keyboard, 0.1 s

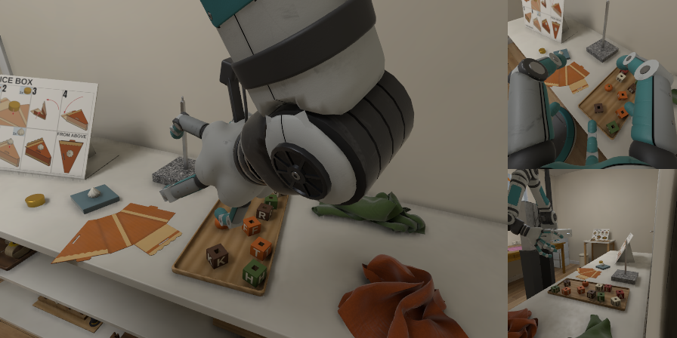R -47 179 347, -41 51 76, 71 70 -9, 122, tips 0 -72 147, 65 -21 147, 40 55 147, -40 55 147, -65 -21 147. Base. Camera 431, 3 45 89, 100 -7 0

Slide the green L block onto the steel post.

> d2 w7 k3 j2 x17 thumb 0 3 0 index -3 1 0 middle -2 -3 0 ring 2 -3 0 little 3 1 0
